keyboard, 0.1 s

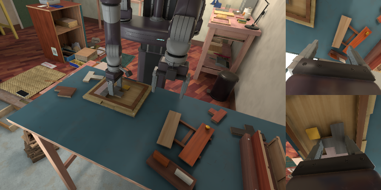R -107 516 653, 0 100 1, -39 1 -92, 70. L 120 348 446, 0 100 0, 96 0 -28, 94. Base. Camera 1372, 5 64 76, 100 -8 0

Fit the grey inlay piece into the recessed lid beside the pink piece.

R> f2 x10
